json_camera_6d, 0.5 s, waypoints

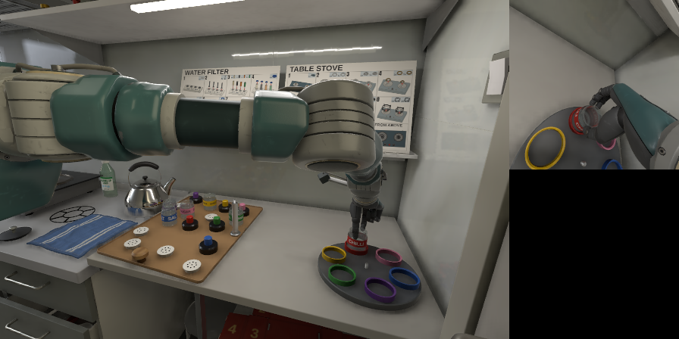R 300 177 724, -1 96 27, 55 -22 81, 43, tips 15 19 124, 24 76 125, 6 77 125, -10 43 56, -22 42 51. Base. Camera 1303, 0 -96 -27
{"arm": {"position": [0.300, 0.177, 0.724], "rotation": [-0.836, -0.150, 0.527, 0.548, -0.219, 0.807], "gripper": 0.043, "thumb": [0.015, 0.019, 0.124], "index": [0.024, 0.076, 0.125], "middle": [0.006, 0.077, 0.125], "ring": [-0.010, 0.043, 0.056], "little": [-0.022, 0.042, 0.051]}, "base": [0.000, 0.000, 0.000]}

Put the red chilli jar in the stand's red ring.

{"arm": {"position": [0.278, 0.146, 0.733], "rotation": [-0.836, -0.150, 0.528, 0.549, -0.219, 0.807], "gripper": 0.057, "thumb": [0.015, 0.009, 0.125], "index": [0.024, 0.084, 0.125], "middle": [0.006, 0.085, 0.125], "ring": [-0.010, 0.042, 0.058], "little": [-0.022, 0.041, 0.052]}, "base": [0.000, 0.000, 0.000]}
